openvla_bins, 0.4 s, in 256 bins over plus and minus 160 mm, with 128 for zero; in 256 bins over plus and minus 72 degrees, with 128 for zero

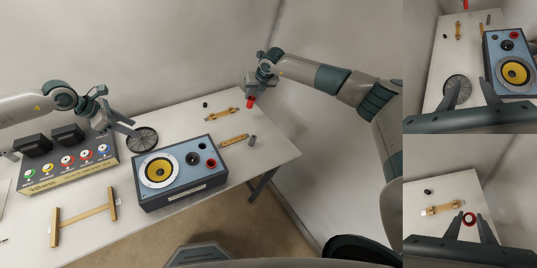R 249 -188 869, 0 27 96, 100 -1 0, 41. L -267 -21 695, 46 33 82, 47 70 -54, 56. Base. Camera 724, 0 -62 -79

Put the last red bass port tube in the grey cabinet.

90 131 67 128 122 122 59 128 128 128 128 128 128 112 128 128 128
